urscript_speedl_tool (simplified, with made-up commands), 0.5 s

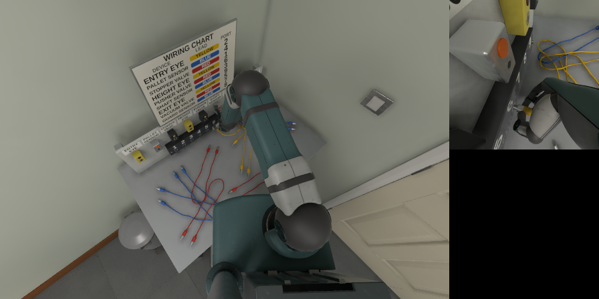R -51 897 612, -69 70 17, 69 57 45, 3, tips 18 33 107, 19 58 108, 7 45 62. Camera 941, 0 88 47, 100 0 0

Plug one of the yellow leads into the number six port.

speedl(in_tool([0.009, 0.000, 0.007, 0.00, 0.00, 0.00]), a=5)
rq_move(255)
set_thumb([0.000, 0.010, -0.005])
set_index([0.002, -0.007, -0.006])
set_middle([0.000, 0.000, 0.002])
